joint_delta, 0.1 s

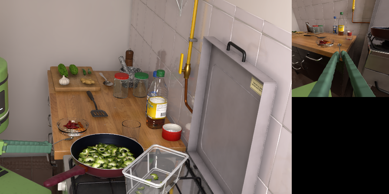R joints 43 92 122 81 65 -44, 353 129 21, 35 90 -27, 93 -33 15, 7. Torso joints 115. Camera 1465 -1045 906, -46 81 -37, 85 53 9

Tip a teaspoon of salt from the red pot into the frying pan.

R454454551542507509493
